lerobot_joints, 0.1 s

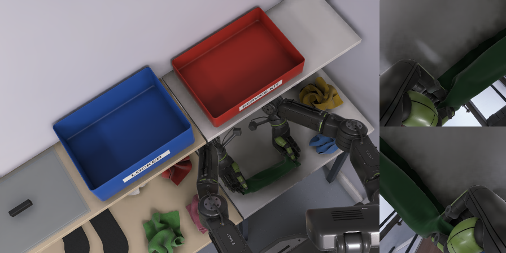R joints 58 23 -67 54 86 -113 27, 394 -176 51, -98 0 -21, 21 14 -97, 0, tips 16 35 123, 22 49 125, 3 44 124, -12 47 121, -28 49 109. L joints 71 -2 -101 31 116 -101 27, 407 24 51, -98 0 -20, -20 14 97, 0, tips 17 -34 123, 22 -49 125, 3 -45 125, -13 -47 122, -28 -49 109. Torso joints 428. Base. Camera -11 321 1932, 36 -13 -92, -55 -83 -10
{"right_j1.pos": 58.0, "right_j2.pos": 22.8, "right_j3.pos": -67.3, "right_j4.pos": 54.3, "right_j5.pos": 85.8, "right_j6.pos": -113.2, "right_j7.pos": 26.5, "right_grip.pos": 0, "right_thumb_x.pos": 16.5, "right_thumb_y.pos": 34.7, "right_thumb_z.pos": 122.9, "right_index_x.pos": 21.8, "right_index_y.pos": 49.4, "right_index_z.pos": 125.4, "right_middle_x.pos": 3.4, "right_middle_y.pos": 44.2, "right_middle_z.pos": 123.7, "right_ring_x.pos": -12.5, "right_ring_y.pos": 46.7, "right_ring_z.pos": 121.4, "right_little_x.pos": -27.9, "right_little_y.pos": 49.1, "right_little_z.pos": 109.1, "left_j1.pos": 71.1, "left_j2.pos": -1.6, "left_j3.pos": -101.3, "left_j4.pos": 30.6, "left_j5.pos": 115.8, "left_j6.pos": -100.9, "left_j7.pos": 27.1, "left_grip.pos": 0, "left_thumb_x.pos": 16.5, "left_thumb_y.pos": -33.9, "left_thumb_z.pos": 123.3, "left_index_x.pos": 21.5, "left_index_y.pos": -48.9, "left_index_z.pos": 125.2, "left_middle_x.pos": 2.7, "left_middle_y.pos": -45.3, "left_middle_z.pos": 124.6, "left_ring_x.pos": -12.7, "left_ring_y.pos": -47.3, "left_ring_z.pos": 122.0, "left_little_x.pos": -28.0, "left_little_y.pos": -49.1, "left_little_z.pos": 109.3, "t1.pos": 428.1, "forward.pos": 0.0, "left.pos": 0.0, "turn_left.pos": 0.0}

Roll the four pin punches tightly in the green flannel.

{"right_j1.pos": 58.3, "right_j2.pos": 23.9, "right_j3.pos": -69.5, "right_j4.pos": 56.0, "right_j5.pos": 87.9, "right_j6.pos": -112.0, "right_j7.pos": 27.5, "right_grip.pos": 0, "right_thumb_x.pos": 19.0, "right_thumb_y.pos": 65.7, "right_thumb_z.pos": 108.1, "right_index_x.pos": 19.0, "right_index_y.pos": 28.8, "right_index_z.pos": 115.2, "right_middle_x.pos": 5.3, "right_middle_y.pos": 36.8, "right_middle_z.pos": 119.3, "right_ring_x.pos": -12.5, "right_ring_y.pos": 47.2, "right_ring_z.pos": 121.1, "right_little_x.pos": -27.8, "right_little_y.pos": 49.1, "right_little_z.pos": 109.1, "left_j1.pos": 71.1, "left_j2.pos": -0.5, "left_j3.pos": -101.5, "left_j4.pos": 33.3, "left_j5.pos": 116.2, "left_j6.pos": -100.0, "left_j7.pos": 28.4, "left_grip.pos": 0, "left_thumb_x.pos": 19.2, "left_thumb_y.pos": -66.7, "left_thumb_z.pos": 107.5, "left_index_x.pos": 18.4, "left_index_y.pos": -28.3, "left_index_z.pos": 114.4, "left_middle_x.pos": 5.5, "left_middle_y.pos": -36.4, "left_middle_z.pos": 119.2, "left_ring_x.pos": -12.7, "left_ring_y.pos": -47.3, "left_ring_z.pos": 122.0, "left_little_x.pos": -27.9, "left_little_y.pos": -49.0, "left_little_z.pos": 109.3, "t1.pos": 427.7, "forward.pos": 0.0, "left.pos": 0.0, "turn_left.pos": 0.0}
